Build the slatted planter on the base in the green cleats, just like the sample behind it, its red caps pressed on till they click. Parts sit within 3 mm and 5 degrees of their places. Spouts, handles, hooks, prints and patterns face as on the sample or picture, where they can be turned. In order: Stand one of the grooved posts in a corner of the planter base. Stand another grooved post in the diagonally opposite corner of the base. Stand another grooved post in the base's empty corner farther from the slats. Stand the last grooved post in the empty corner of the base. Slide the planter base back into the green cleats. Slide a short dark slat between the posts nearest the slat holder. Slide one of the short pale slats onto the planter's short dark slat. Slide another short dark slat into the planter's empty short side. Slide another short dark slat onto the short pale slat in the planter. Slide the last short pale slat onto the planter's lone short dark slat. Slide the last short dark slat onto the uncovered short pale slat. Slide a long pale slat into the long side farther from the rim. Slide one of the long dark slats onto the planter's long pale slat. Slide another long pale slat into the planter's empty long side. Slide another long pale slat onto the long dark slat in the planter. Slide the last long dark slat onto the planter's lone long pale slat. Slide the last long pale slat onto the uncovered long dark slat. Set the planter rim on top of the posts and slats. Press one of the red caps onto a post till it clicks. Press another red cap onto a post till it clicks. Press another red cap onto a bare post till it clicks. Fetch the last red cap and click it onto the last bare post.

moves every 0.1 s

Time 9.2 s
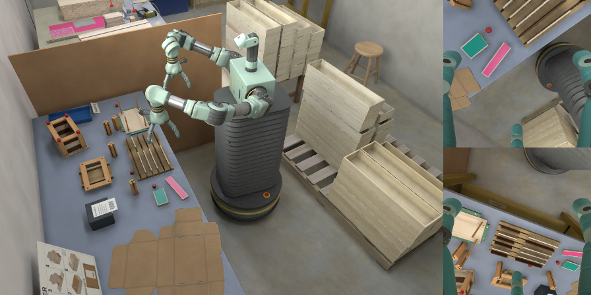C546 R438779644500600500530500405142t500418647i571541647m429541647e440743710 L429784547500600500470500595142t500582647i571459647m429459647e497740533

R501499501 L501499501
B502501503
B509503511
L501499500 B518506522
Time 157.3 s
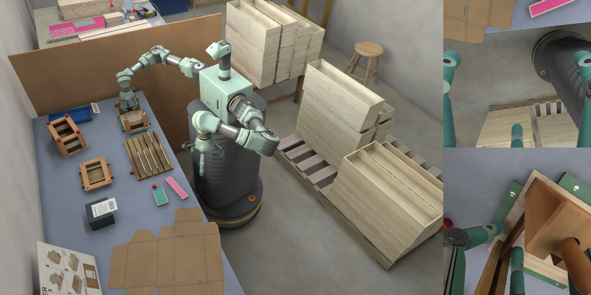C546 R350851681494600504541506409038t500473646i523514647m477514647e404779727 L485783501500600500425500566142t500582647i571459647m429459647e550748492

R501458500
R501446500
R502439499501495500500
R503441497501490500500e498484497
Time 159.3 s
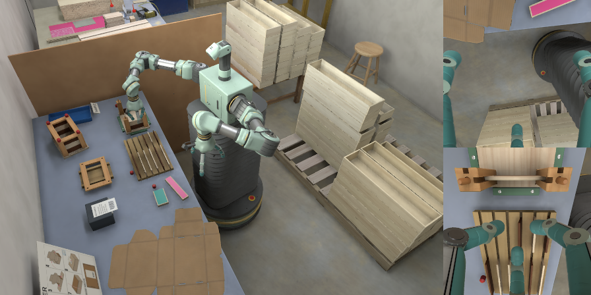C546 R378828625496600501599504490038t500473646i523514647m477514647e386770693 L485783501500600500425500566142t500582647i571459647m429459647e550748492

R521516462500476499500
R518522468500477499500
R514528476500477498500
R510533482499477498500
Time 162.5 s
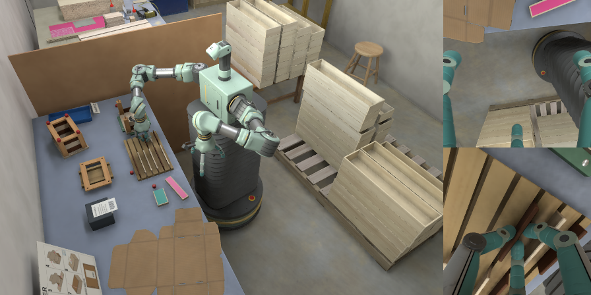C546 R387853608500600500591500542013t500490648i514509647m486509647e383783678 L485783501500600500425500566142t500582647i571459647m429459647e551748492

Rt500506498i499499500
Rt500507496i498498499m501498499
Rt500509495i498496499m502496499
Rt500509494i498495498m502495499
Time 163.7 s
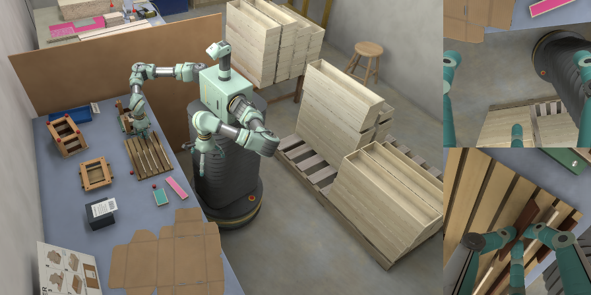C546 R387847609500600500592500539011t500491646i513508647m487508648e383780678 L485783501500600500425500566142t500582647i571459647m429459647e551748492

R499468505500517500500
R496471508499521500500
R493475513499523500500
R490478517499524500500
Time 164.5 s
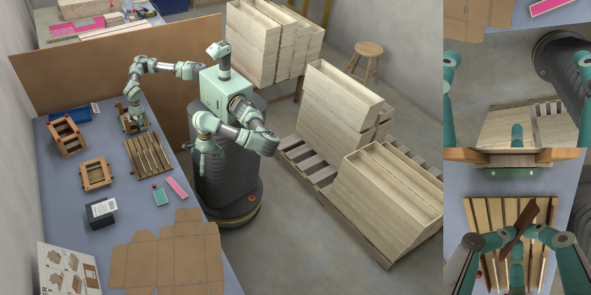C546 R381831618501600499599499486011t500491646i513508647m487508648e385773689 L485783501500600500425500566142t500582647i571459647m429459647e551748492

R488481522500524500500
R488481522500524500500
R488481522500524499500
R488481522500524499500
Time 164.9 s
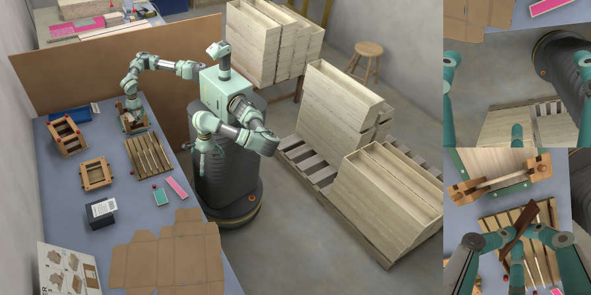C546 R378825625501600499592499462011t500491646i513508647m487508648e387771696 L485783501500600500425500566142t500582647i571459647m429459647e551748492

R488480521500524499500
R488480522500524500500
R489481521500524500500
R489482521500524500500
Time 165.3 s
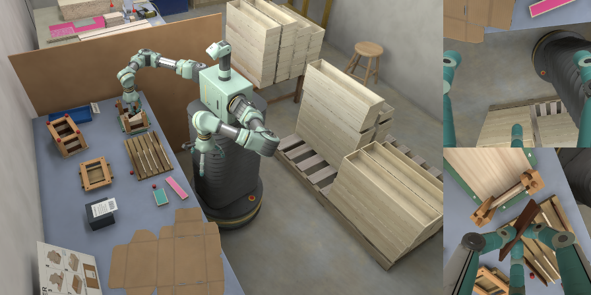C546 R373818633501600498575498434011t500491646i513508647m487508648e389770701 L485783501500600500425500566142t500582647i571459647m429459647e550748492

R490486519500524499500
R491491517500524499500
R493501513500524499500e503502508
R495509510500523500500e502503505
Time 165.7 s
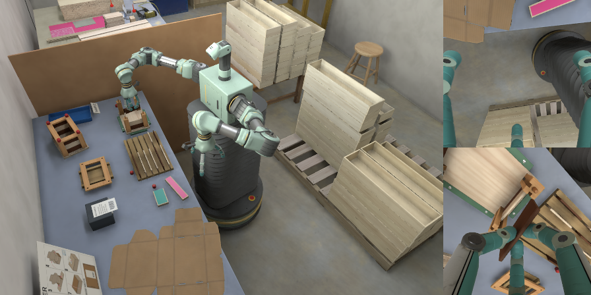C546 R370816639501600497554497416011t500491646i513508647m487508648e391769706 L485783501500600500425500566142t500582647i571459647m429459647e550748492

R498516506500518500500e501506503
R500520503500511500500e500509501
R501518501e499511499
R501513501
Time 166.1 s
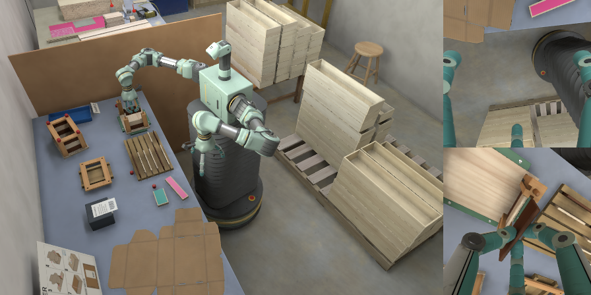C546 R369823640501600498542497409011t500491646i513508647m487508648e391772707 L485783501500600500425500566142t500582647i571459647m429459647e551748492

R501507501
hold
hold
hold
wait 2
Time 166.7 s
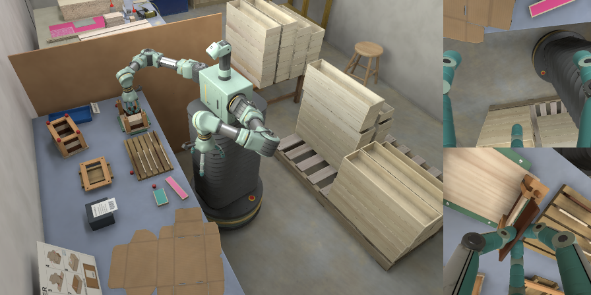C546 R369824640501600497542497409011t500491646i513508647m487508648e392773708 L485783501500600500425500566142t500582647i571459647m429459647e551748492

R500500500498501497500
R500501500497501493500
R500503501497501492500
R500504501499500494500
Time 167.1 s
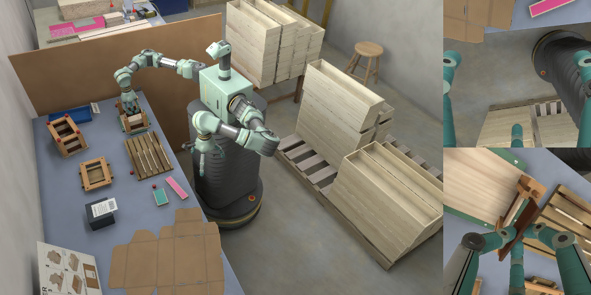C546 R369825640508600495541492409011t500491646i513508647m487508648e392774708 L485783501500600500425500566142t500582647i571459647m429459647e551748492

R499504500
R499504499
R499502499500500501500
R500502500499500502500
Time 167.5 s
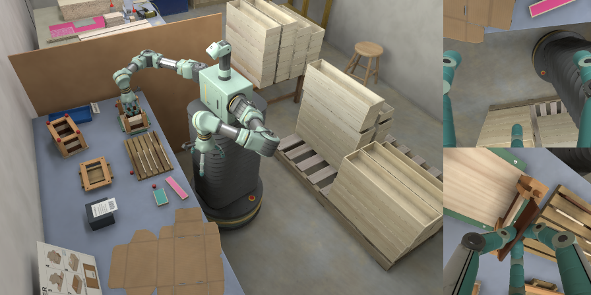C546 R369827639509599495541492409011t500491646i513508647m487508648e391774707 L485783501500600500425500566142t500582647i571459647m429459647e551748492

R501501500498500504500
R502502501497500505500
R503504502497500506500
R504506502498500505500
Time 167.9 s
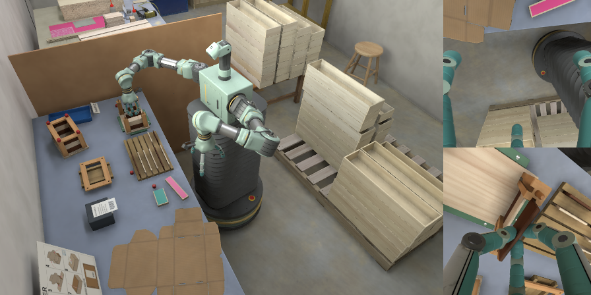C546 R369828639503600492541491409011t500491646i513508647m487508648e392775709 L485783501500600500425500566142t500582647i571459647m429459647e551748492

R504512502
R502516501499500502500
R501517501
R501514501
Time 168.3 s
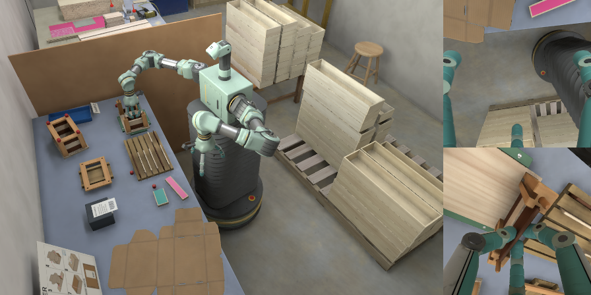C546 R369834640501600491541492409011t500491646i513508647m487508648e393778711 L485783501500600500425500566142t500582647i571459647m429459647e551748492

hold
R501503500
hold
R501499500
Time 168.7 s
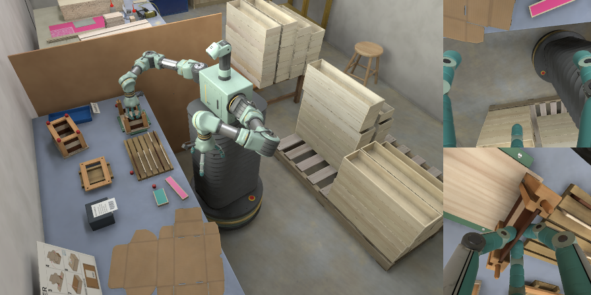C546 R369835640501600491541491409011t500491646i513508647m487508648e393779711 L485783501500600500425500566142t500582647i571459647m429459647e550748492

hold
Rt500491500i509505500m490505500
Rt500489498i509505499m491505499
Rt500489497i508505498m492505498
Rt500486498i508505499m493505499
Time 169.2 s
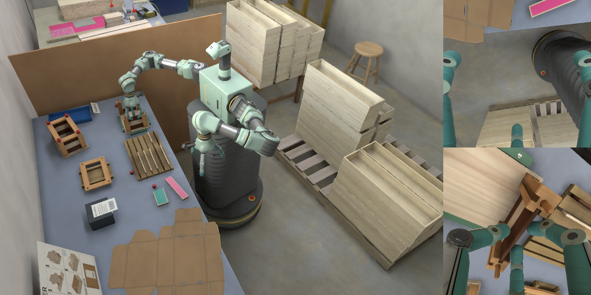C546 R369835640501600491541491409030t500480644i521512645m479512646e393779711 L485783501500600500425500566142t500582647i571459647m429459647e550748492

Rt500491501i503502500m497502500
Rt500495503m499501501
Rt500500502i499500501
Rt500501501
